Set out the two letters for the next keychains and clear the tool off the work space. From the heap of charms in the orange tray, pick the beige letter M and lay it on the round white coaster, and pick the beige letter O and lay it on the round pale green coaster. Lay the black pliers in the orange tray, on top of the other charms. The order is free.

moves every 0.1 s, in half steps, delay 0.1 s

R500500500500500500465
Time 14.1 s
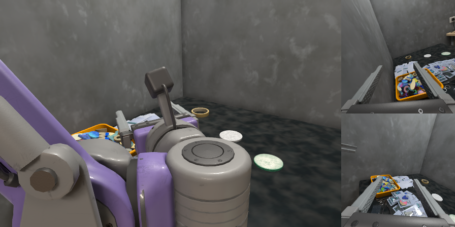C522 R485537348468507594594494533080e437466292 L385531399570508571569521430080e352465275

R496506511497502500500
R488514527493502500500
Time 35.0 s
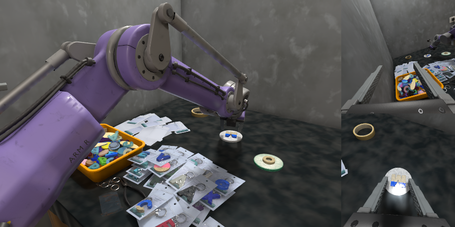C522 R555600451516578561595504469053e484512342 L385531399570508571569521430080e352465275

R452432449499486498500
R440444440499480498495
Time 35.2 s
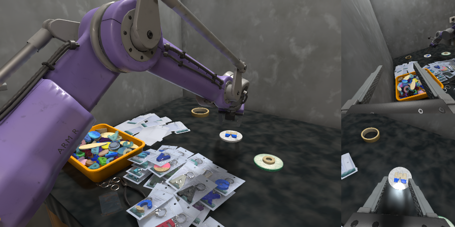C522 R551592447515578561596504472053e481504339 L385531399570508571569521430080e352465275

R431458434497476500500
R427470432497476500500
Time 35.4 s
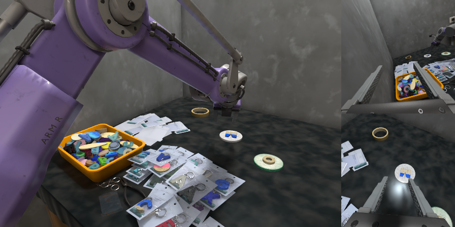C522 R544586440511578562598503480053e476496334 L385531399570508571569521430080e352465275

R424478432497476500500
R423486430497476500500
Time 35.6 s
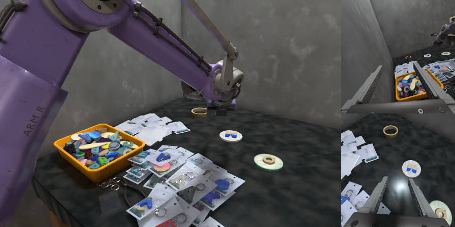C522 R536583433505578562599502488053e472489329 L385531399570508571569521430080e352465275

R421492431497476500500
R419496431497476500495
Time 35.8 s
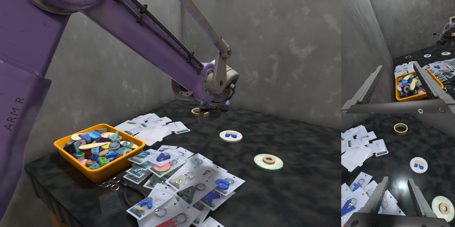C522 R527582425500579562600502497048e468483324 L385531399570508571569521430080e352465275

R419500431497476500495
R419502431497476500495
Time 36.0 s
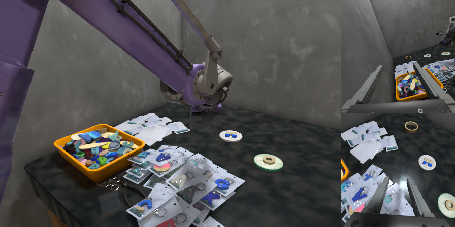C522 R518581418496579561600501506043e463479319 L385531399570508571569521430080e352465275

R420504433497476500495
R420506433497474500495
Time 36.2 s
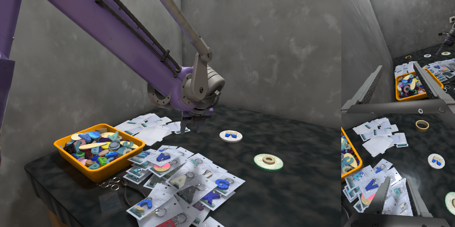C522 R509582410491580560599501515038e459475315 L385531399570508571569521430080e352465275

R417508432497476500495
R417510432497476500495
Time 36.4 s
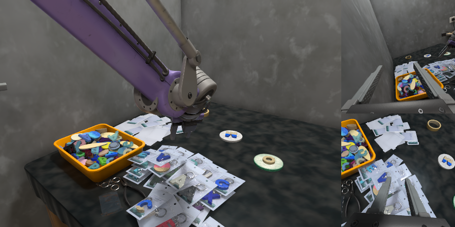C522 R500582403486580558597500524033e455473311 L385531399570508571569521430080e352465275

R420512433496476498495
R420516433496476498495
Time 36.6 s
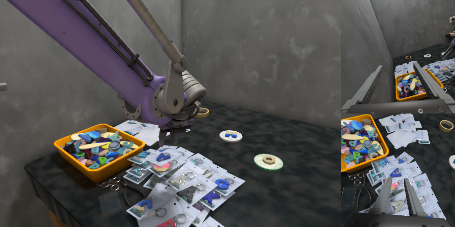C522 R491583396481581556595500532028e451471307 L385531399570508571569521430080e352465275

R418520434497476500495
R421526437497476500500
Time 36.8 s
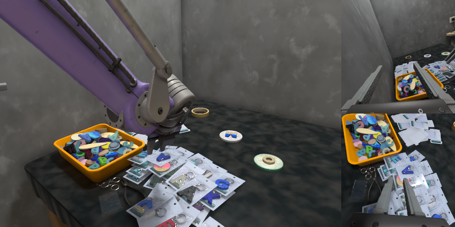C522 R482585389477582553591499540023e448469303 L385531399570508571569521430080e352465275

R427532442497478500500
R441534454497480500500
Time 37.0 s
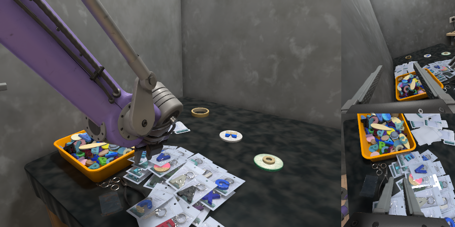C522 R474588382473582550588499548023e445468301 L385531399570508571569521430080e352465275

R461532471497486500500
R480524487497492500500
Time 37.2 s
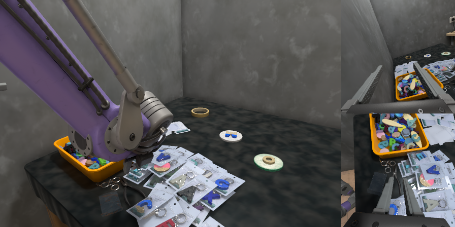C522 R468592378470583548584499554023e445468301 L385531399570508571569521430080e352465275

R493512498498496501500
hold
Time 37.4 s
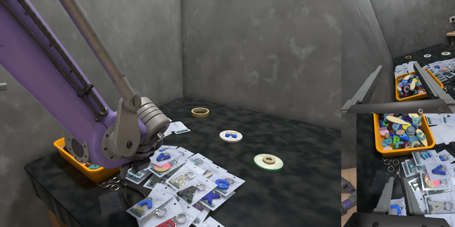C522 R466594377469583546583499556023e446469302 L385531399570508571569521430080e352465275

hold
hold
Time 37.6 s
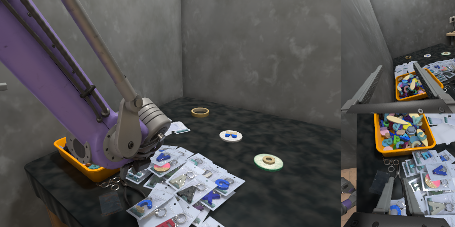C522 R466594377469583546583500556023e446469303 L385531399570508571569521430080e352465275

R493516508
R486536518
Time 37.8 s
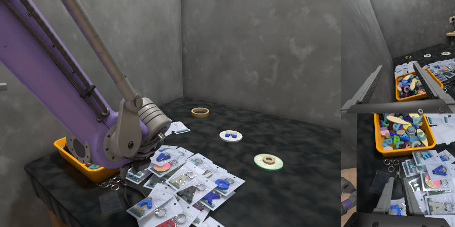C522 R466595377469583546583500556023e446469303 L385531399570508571569521430080e352465275

R480552530
R478556534
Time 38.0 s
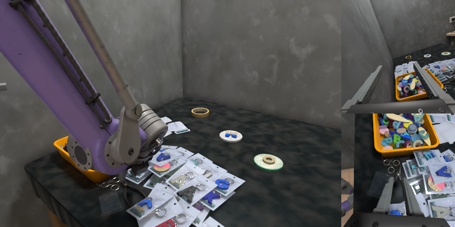C522 R464600379469583546583500556023e449471307 L385531399570508571569521430080e352465275

R482548529
R487534520
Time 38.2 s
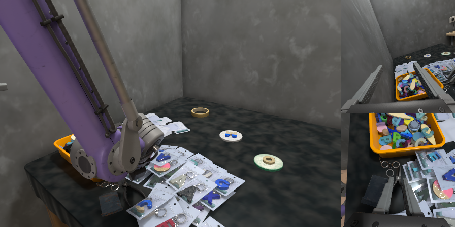C522 R462606383469583546583500556023e453474315 L385531399570508571569521430080e352465275

R493520510
R496512505
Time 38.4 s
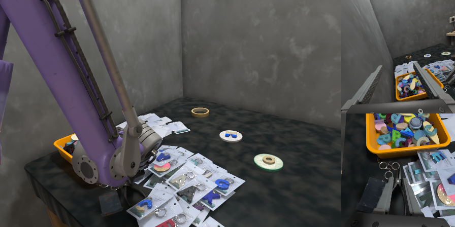C522 R461609385469583546583500556023e454477320 L385531399570508571569521430080e352465275

hold
R498502501
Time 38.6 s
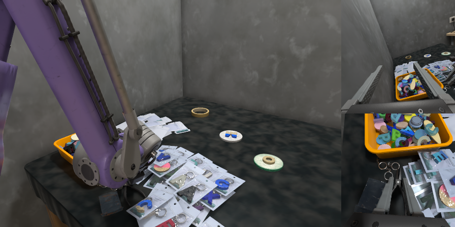C522 R460610385469583546583500556023e455478322 L385531399570508571569521430080e352465275

R500500500500500500493
R500500500
hold
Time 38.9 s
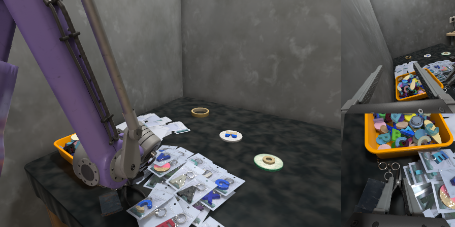C522 R460610386469583546583500556023e455478322 L385531399570508571569521430080e352465275

R500500500500500500493
hold
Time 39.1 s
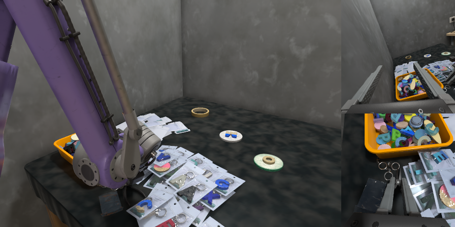C522 R460610386469583546583500556016e455478322 L385531399570508571569521430080e352465275

hold
R500498500500500500495
R500492500500500500495
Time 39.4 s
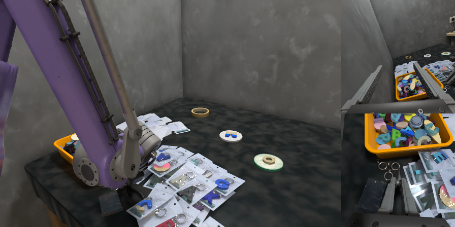C522 R460610386469583546583500556014e455478322 L385531399570508571569521430080e352465275

R500480500
R500464500
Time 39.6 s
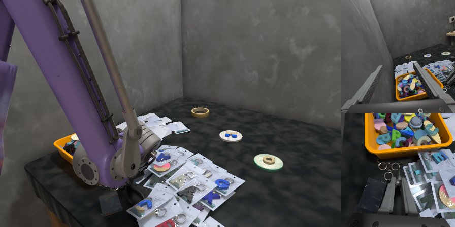C522 R460609386469583546583500556014e455478321 L385531399570508571569521430080e352465275

R500448500
R500436500
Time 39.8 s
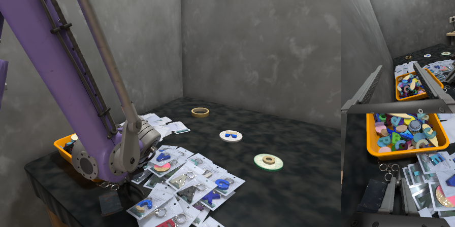C522 R460607386468583546583500556013e453475317 L385531399570508571569521430080e352465275

R500432500
R500444500
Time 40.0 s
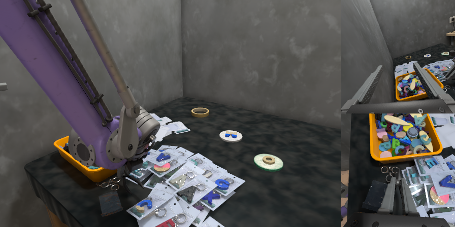C522 R460601386469583546583500556013e449471310 L385531399570508571569521430080e352465275

R500462500
R500480500
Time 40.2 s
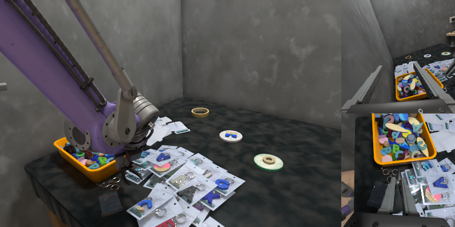C522 R460592385469583546583500556013e445469303 L385531399570508571569521430080e352465275

hold
hold
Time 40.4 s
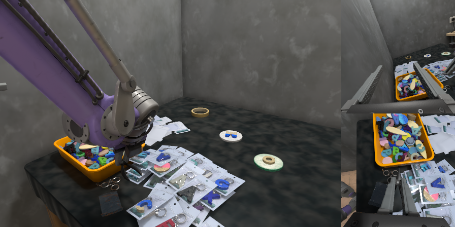C522 R460590386469583546583500556013e443468301 L385531399570508571569521430080e352465275

hold
R496496505500494500500
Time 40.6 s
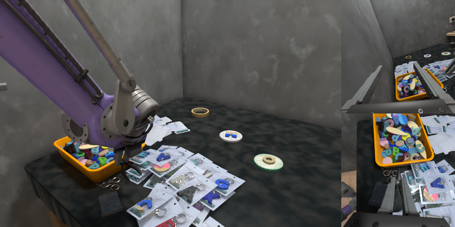C522 R460590386469583546583500556013e443468301 L385531399570508571569521430080e352465275

R493492510500484500500
R488488517500474500500
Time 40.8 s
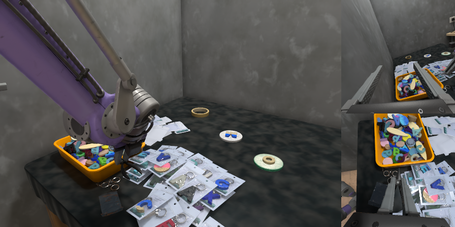C522 R460589386467583545581500559013e443468301 L385531399570508571569521430080e352465275

R483486520500468500500
R482486523500464500500
